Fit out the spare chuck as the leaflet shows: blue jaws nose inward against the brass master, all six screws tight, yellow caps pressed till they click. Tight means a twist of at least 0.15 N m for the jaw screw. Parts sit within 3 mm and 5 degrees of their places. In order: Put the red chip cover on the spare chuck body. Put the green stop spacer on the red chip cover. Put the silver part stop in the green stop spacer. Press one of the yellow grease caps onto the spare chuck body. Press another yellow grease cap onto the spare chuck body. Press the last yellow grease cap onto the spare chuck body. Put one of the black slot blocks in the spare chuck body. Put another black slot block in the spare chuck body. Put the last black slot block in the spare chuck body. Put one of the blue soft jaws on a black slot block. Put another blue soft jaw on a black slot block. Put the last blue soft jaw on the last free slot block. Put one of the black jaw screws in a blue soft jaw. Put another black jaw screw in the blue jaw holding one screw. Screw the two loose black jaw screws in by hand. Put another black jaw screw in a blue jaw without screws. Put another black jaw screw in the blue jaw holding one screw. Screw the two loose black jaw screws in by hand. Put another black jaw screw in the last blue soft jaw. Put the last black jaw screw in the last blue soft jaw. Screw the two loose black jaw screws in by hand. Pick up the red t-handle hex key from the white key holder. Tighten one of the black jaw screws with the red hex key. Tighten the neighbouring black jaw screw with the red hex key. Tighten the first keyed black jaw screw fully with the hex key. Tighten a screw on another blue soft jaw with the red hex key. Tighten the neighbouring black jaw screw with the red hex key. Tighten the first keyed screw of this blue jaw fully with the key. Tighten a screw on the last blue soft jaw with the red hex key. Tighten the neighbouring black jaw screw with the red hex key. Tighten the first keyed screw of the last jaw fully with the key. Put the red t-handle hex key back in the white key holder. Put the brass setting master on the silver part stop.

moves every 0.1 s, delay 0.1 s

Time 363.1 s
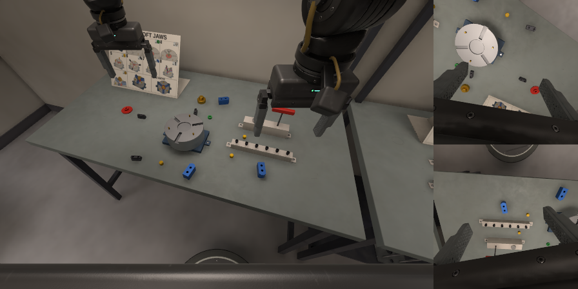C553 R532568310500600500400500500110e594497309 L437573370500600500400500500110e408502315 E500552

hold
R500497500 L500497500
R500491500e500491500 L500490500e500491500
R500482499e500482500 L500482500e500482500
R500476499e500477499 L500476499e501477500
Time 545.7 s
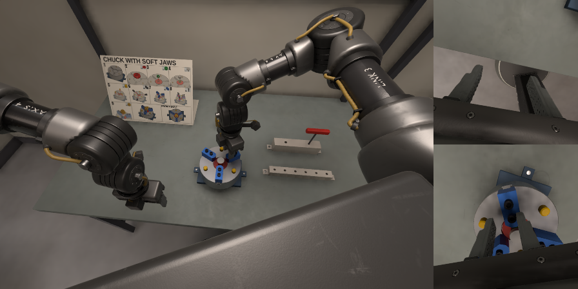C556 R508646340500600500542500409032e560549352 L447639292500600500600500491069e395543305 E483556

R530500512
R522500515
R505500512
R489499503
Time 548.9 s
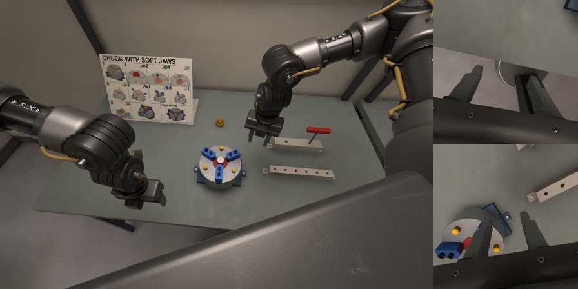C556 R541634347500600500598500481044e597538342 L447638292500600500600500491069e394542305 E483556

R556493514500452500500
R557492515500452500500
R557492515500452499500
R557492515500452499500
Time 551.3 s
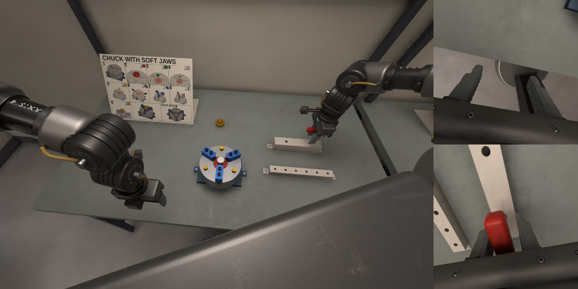C556 R597654363500600500511500599018e627551322 L447637292500600500600500491069e395541305 E483556

R500499501
R500497501501500500500
R500485501
R499472501
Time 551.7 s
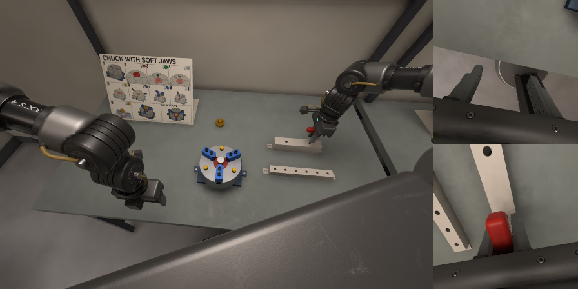C556 R597653363500600500511500599017e628551321 L447637292500600500600500491069e395541305 E483556

R497462500501499500500
R492459499501497500500
R476464495500491500500
R460473489499484500500
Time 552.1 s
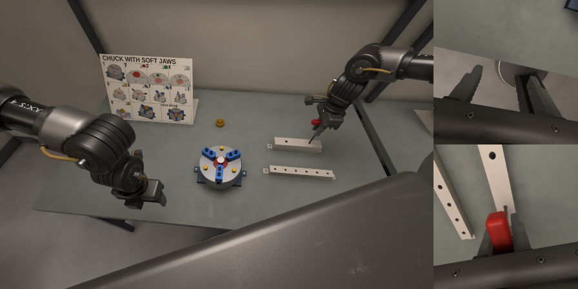C556 R595637363500600501507499600017e629545319 L447637292500600500600500491069e394541305 E483556

R447481486499480500500
R443487484499478500500e474486525
R441489484500477500500e467480528
R442489484500477500500e464480528
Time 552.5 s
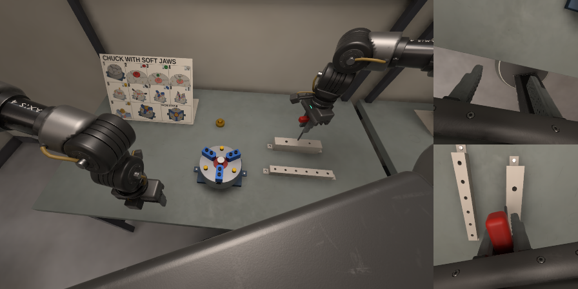C556 R573631357500600501478500597017e619540329 L447638292500600500600500491069e395542305 E483556

R443489483499477500500e459485528
R443489484499478500500e457487527
R443490484499478500500e452488526
R442490484500477501500e449489523
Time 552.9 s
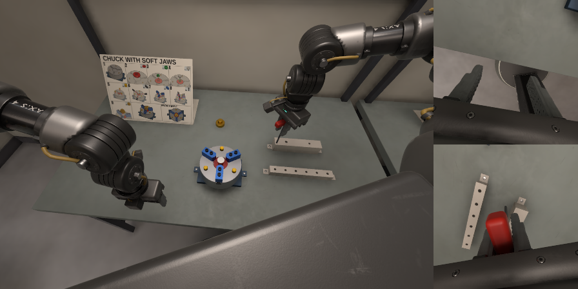C556 R549626350501600501447500585017e600534341 L447638292500600500600500491069e395542305 E483556

R442489484500477501500e447487519
R442489484500477500500
R444489485500478500500
R447490485499479500500
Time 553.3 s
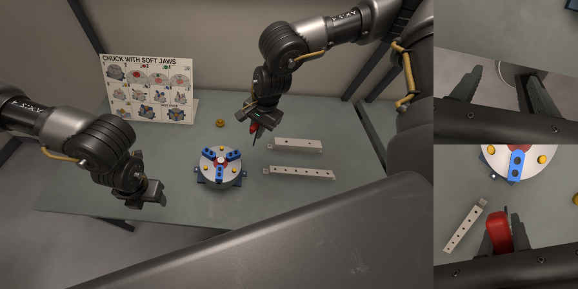C556 R524621344501600501422500562017e577528348 L447637292500600500600500491069e395541305 E483556

R460498489499484500500
R474506493500490501500
R489506497
R498502499500499501500
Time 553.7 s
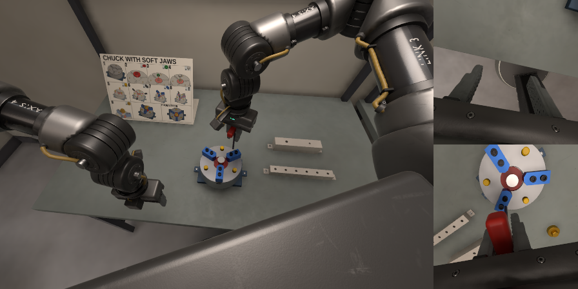C556 R509621340500600500411500545017e565529350 L447637292500600500600500491069e395541305 E483556

hold
hold
R500502499500511500500
R500504497501523500500
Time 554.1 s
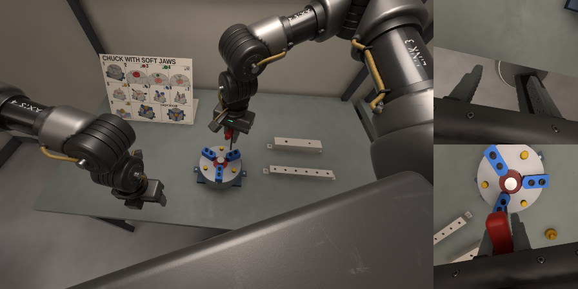C556 R509622339500600500411500546017e564529350 L447637292500600500600500491069e395541305 E483556

R500505496501529500500
R500506496501529501500e497504501
R500508497500519501500
R500507499500512500500
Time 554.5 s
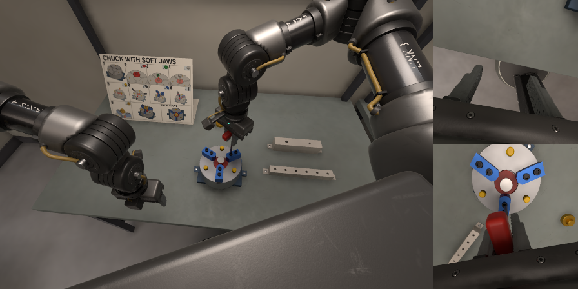C556 R509624338499600501436498577017e563532350 L447638292500600500600500491069e395542305 E483556

R500504501500524500500e498501500
R499501502500540500500e494490498
R500500502501549500500
R500500502501552500500
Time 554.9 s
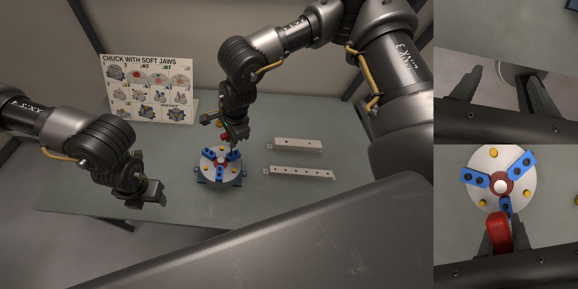C556 R509626338500600501474499597017e562530350 L447638292500600500600500491069e395541305 E483556

R501500502501552501500
R501500503500552501500e501501500
R501499503500551500500
R502499502501551500500
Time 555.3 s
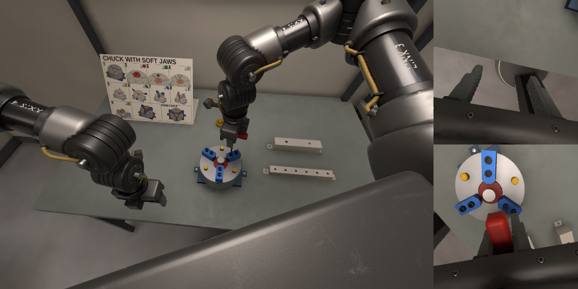C556 R509626339501600501548499588017e562532350 L447638292500600500600500491069e395542305 E483556

R502499501501552500500e497493498
R502499501501548500500
R502499501501531500500
Re498497499
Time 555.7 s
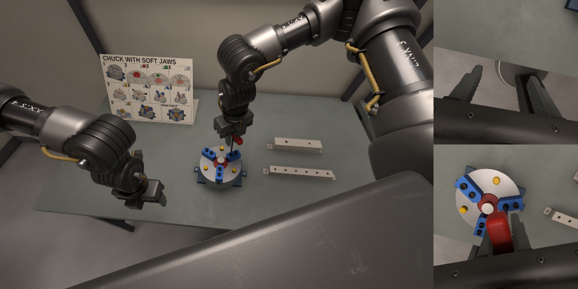C556 R510626340501600501594498535017e562530350 L447638292500600500600500491069e395542305 E483556

hold
hold
R500499500500492499500
R500499500500485499500
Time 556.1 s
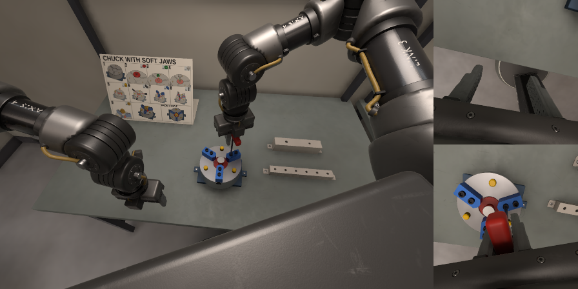C556 R510626340501600501594498533017e562530350 L447638292500600500600500491069e395542305 E483556

R500496500500489499500
R500493500501494500500
R501490500501488500500
R503490500500476500500
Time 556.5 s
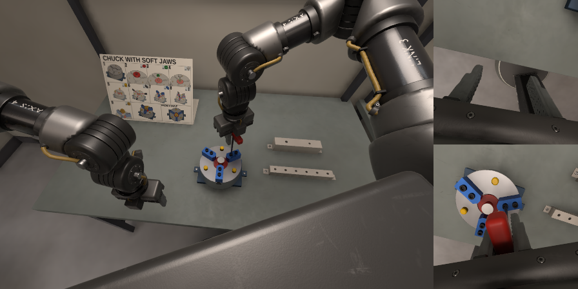C556 R510625340502600502589498546017e562528350 L447638292500600500600500491069e395542305 E483556

R504493500499461500500
R505497500499449499500e505493498
R506499500499443499500e506493498
R506499500499441500500e508495498
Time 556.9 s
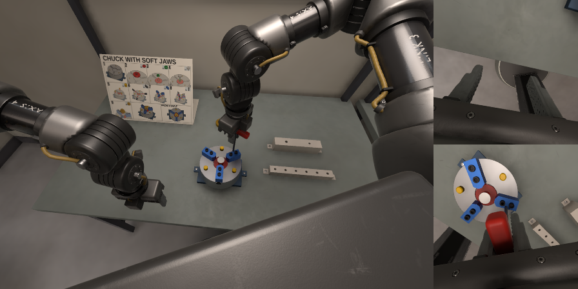C556 R512622340501600502543498590017e564525348 L447638292500600500600500491069e395542305 E483556

R507499500500441500500e508496498
R507498500500440500500
R507499499499443500500
R506499499499447500500
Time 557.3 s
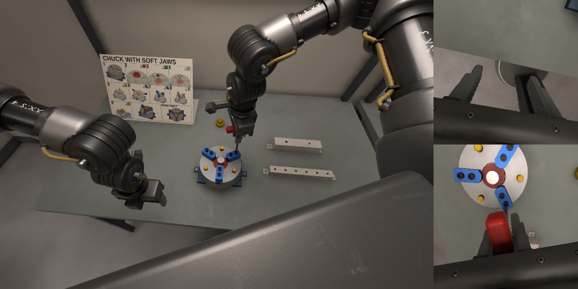C556 R515621340500600502460498591017e569524348 L447638292500600500600500491069e395542305 E483556

R504500500500459500500
R503499500500472500500e501496498
R501499500500485499500
R500499500
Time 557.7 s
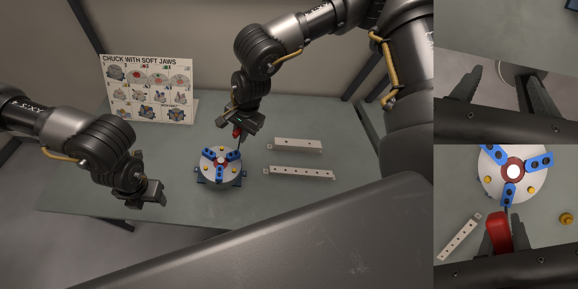C556 R516621340499600501418499558017e570523347 L447638292500600500600500491069e395542305 E483556

hold
hold
R500501499500491500500
R499503499500481500500
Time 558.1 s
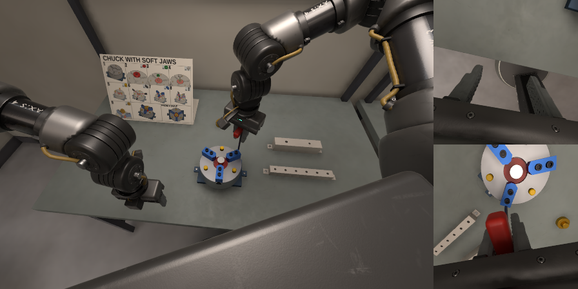C556 R516621340500600501417499555017e569523347 L447638292500600500600500491069e395542305 E483556

R498505498500473500500
R497506498500468500500
R498506498500471500500
R499506499500478499500
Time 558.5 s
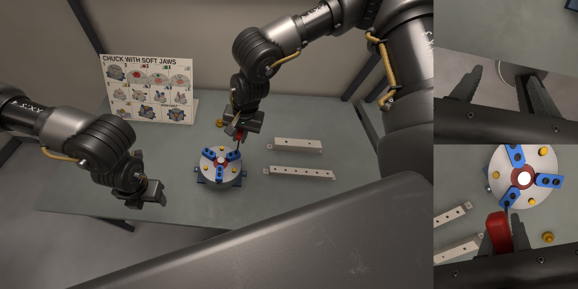C556 R515624339499600501402499517017e568525348 L447638292500600500600500491069e395542305 E483556

R499506499500488499500
R499506500500499500500
R499503500500523500500e499502501
R498501501500546500500
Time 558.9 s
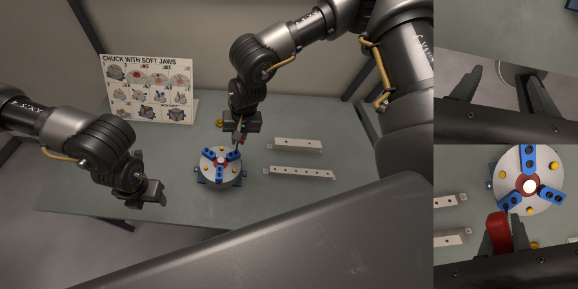C556 R515626339500600500400500508017e567526349 L447638292500600500600500491069e395542305 E483556

R498500502500556500500
R498500502500558501500e500502500
R498500503500559501500
R499500503500559500500
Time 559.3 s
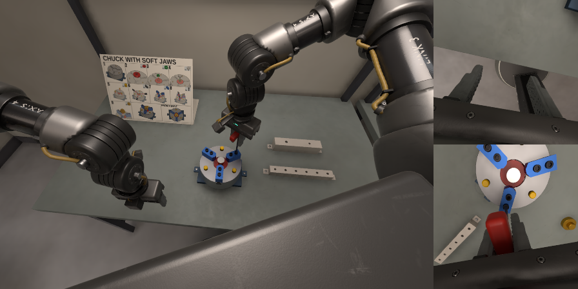C556 R514626340500600500437500578017e567527349 L447638292500600500600500491069e395542305 E483556

R499500503500560500500
R500500503501558500500e502504501
R501499503501558500500
R502499503500558500500e504502500
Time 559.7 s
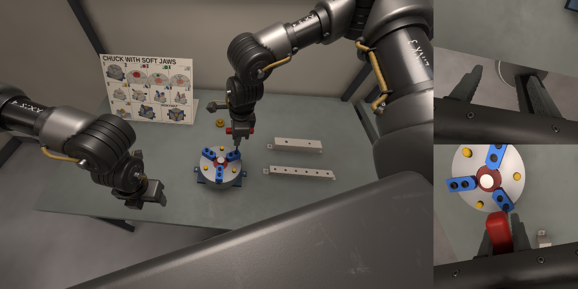C556 R514626341500600500519500598017e568530349 L447638292500600500600500491069e395542305 E483556

R502499503500559500500
R503499502501555500500
R502499501501536500500
hold
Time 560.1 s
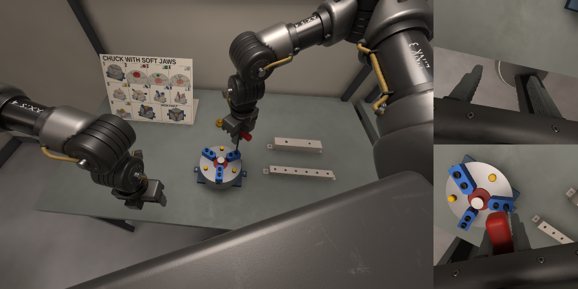C556 R515626342499600500584501555017e570531350 L447638292500600500600500491069e395542305 E483556

hold
hold
R501499501500524500500e498498499
R502499501500543500500
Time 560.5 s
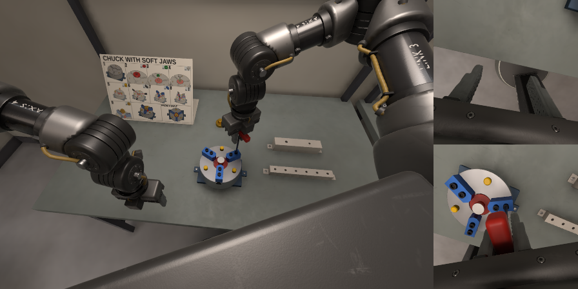C556 R515626342499600500588501547017e570531350 L447638292500600500600500491069e395542305 E483556

R502499500501533500500
hold
hold
hold
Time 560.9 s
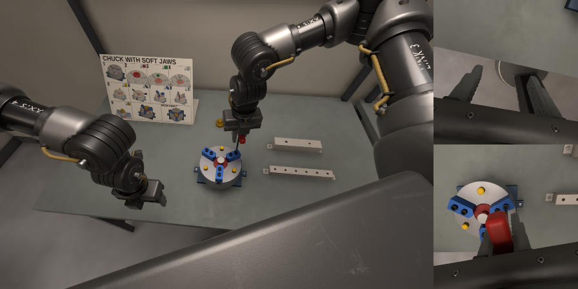C556 R516626342499600500599501511017e571532350 L447638292500600500600500491069e395542305 E483556

R502500500500524500500
R503500500500544500500
R502500500500534500500
hold
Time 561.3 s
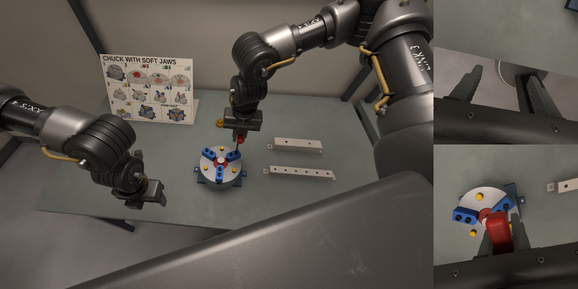C556 R516626342499600500597501474017e572533350 L447638292500600500600500491069e395542305 E483556

R501500500500503500500
hold
hold
R501500499500524500500e497497499
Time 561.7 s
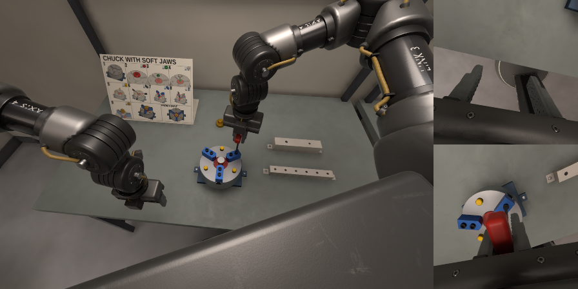C556 R516626342499600500595501470017e572533350 L447638292500600500600500491069e395542305 E483556

R502500499500543500500
R502500499500533500500
R501500500500513500500
hold
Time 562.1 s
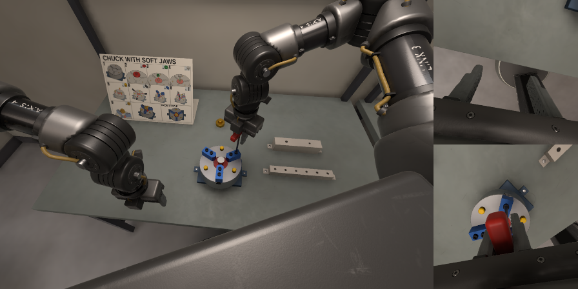C556 R517626342499600500575501434017e572533350 L447637292500600500600500491069e395541305 E483556

hold
R501500499500524500500
R502500498500544500500
R501500498500534500500
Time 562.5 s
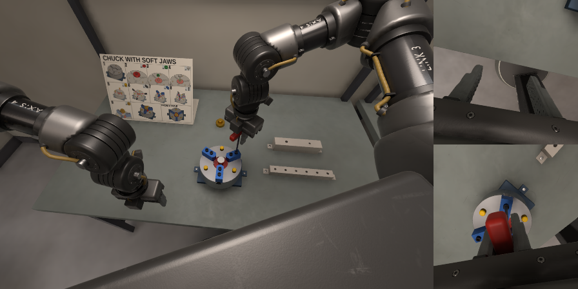C556 R517626342499600500559500419017e573534350 L447638292500600500600500491069e395541305 E483556

hold
R501500500500503500500
hold
R501500499500505500500
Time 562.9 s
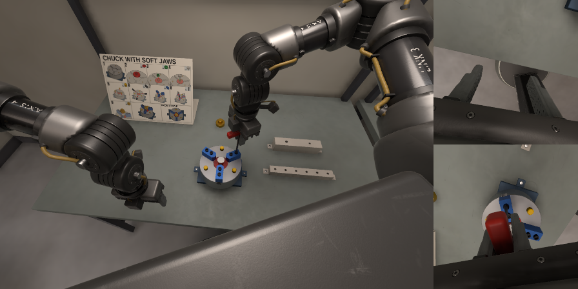C556 R517626341499600500542500409017e573534350 L447638292500600500600500491069e395541305 E483556

R500500498500524500500e496489499
R500500497500542500500
R500500498500533500500e497493499
R500500499500514500500
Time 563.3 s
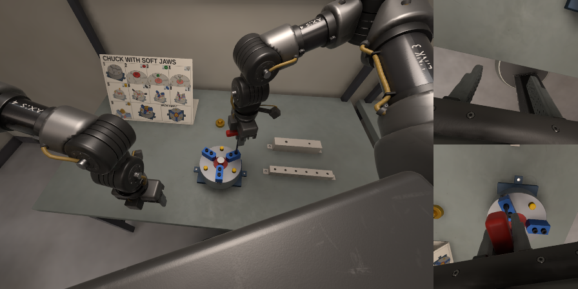C556 R517626341500600501506501400017e571531349 L447638292500600500600500491069e395542305 E483556

hold
hold
R500500498500525500500
R500500497499544500500
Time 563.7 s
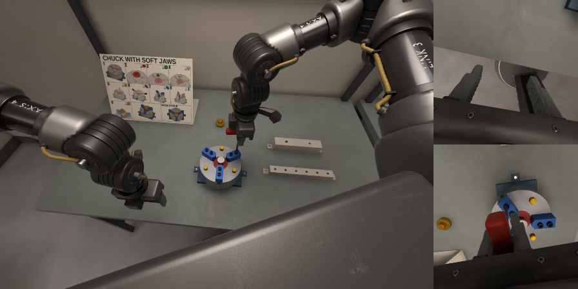C556 R517626341500600501498501400017e571531349 L447637292500600500600500491069e395541305 E483556

R499500498499535500500
hold
hold
hold
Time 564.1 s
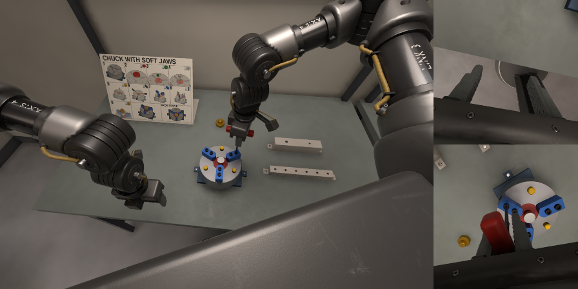C556 R517626340500600500462500407020e571532349 L447637292500600500600500491069e395541305 E483556

R500500498500512500500
R500500498500518500500
R500500498500515500500
hold
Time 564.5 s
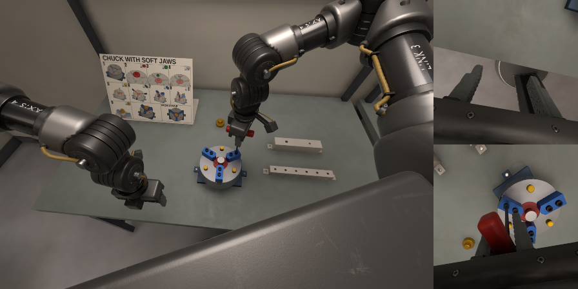C556 R517626340500600500452500413022e571532349 L447638292500600500600500491069e395541305 E483556

hold
R500499499500492500500
R501499499500480500500e499495499
R501499500500474500500
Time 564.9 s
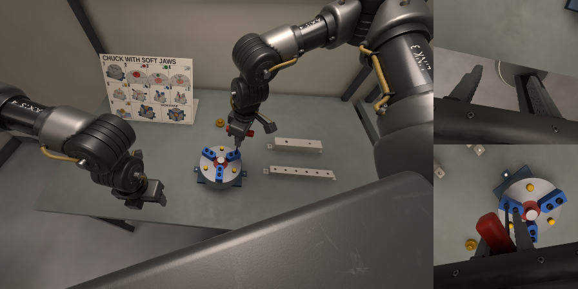C556 R517626340500600500459500409021e571532349 L447638292500600500600500491069e395541305 E483556

R500499500500474500500
R500499500500484500500
hold
R500496500
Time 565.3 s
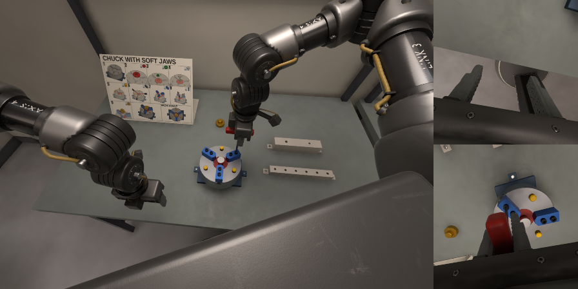C556 R517626340500600500488500401017e571531349 L447638292500600500600500491069e395542305 E483556

R499493500500499500500
R499490500500489500500
R499490500500476500500
R498493500500461500500
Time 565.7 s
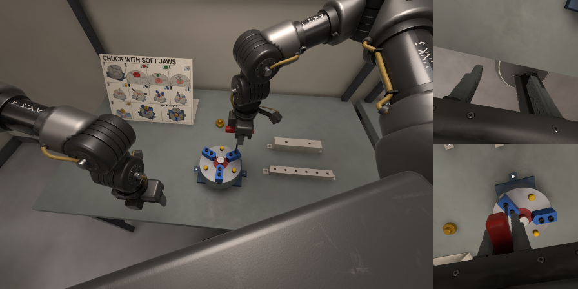C556 R517623340500600500499500400017e572529349 L447638292500600500600500491069e395542305 E483556

R497497499500449500500e496494499
R496499499500443500500
R495499499500441500500
R495499499500440500500e495496500
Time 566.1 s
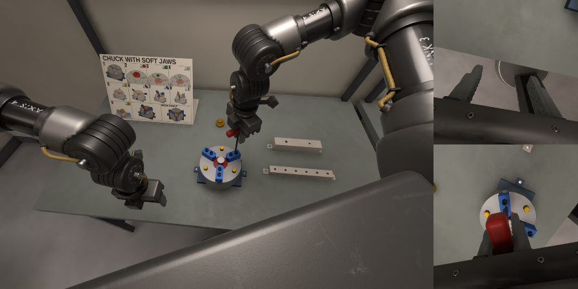C556 R516622340500600500567500426017e570527349 L447638292500600500600500491069e395542305 E483556

R496499500501440500500e494494499
R496499500501440500500e494494499
R496500499500440500500e495496500
R496499499500440500500e496496500
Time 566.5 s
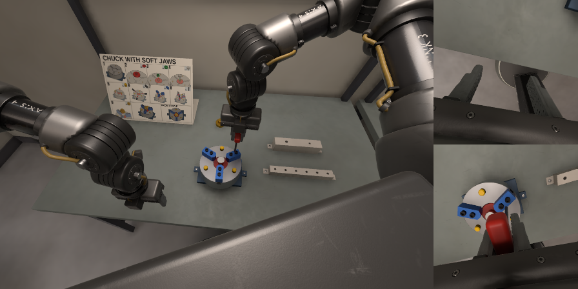C556 R514622340500600500600500506017e567525348 L447638292500600500600500491069e395541305 E483556

R496499500500440500500e495495499
R496499500500440500500
R496499499500439500500
R496499499500439500500
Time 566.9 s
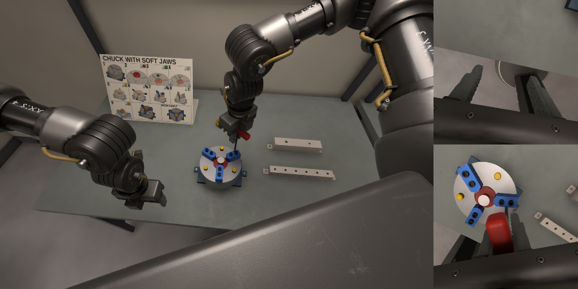C556 R512622340500600500559500580017e565524348 L447638292500600500600500491069e395542305 E483556

R497500499500439500500e495495499
R497500499500440500500
R496499499500440500500
R496499499500443500500
